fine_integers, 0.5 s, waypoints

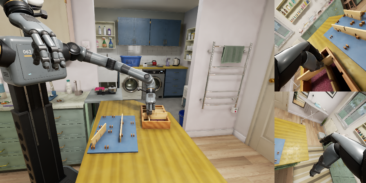R 515 -188 1318, 0 0 -100, 100 0 0, 96, tips 17 -13 122, 29 106 123, 6 107 125, -18 107 121. L 611 379 941, 9 -8 -99, -46 88 -11, 0, tips 16 -38 123, 24 -54 125, 6 -54 124, -13 -42 57. Base. Camera 960 -423 1363, -46 84 -30, 87 49 2
51549,-18765,131809,-22211,-22216,-1,9600,1685,-1272,12193,2906,10596,12349,560,10700,12461,-1797,10679,12108,61115,37898,94088,-7394,29763,-1484,0,1591,-3838,12325,2414,-5447,12491,560,-5445,12414,-1347,-4206,5720,0,0,0

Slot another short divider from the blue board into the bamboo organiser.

51578,-18758,131816,-22207,-22214,-2,9600,1682,-1267,12195,2905,10593,12350,560,10697,12462,-1797,10676,12109,61338,37953,93802,-7476,29985,-1596,0,2140,-6887,10866,2316,-3722,11705,560,-4066,11652,-1337,-4210,5713,-7,0,-4
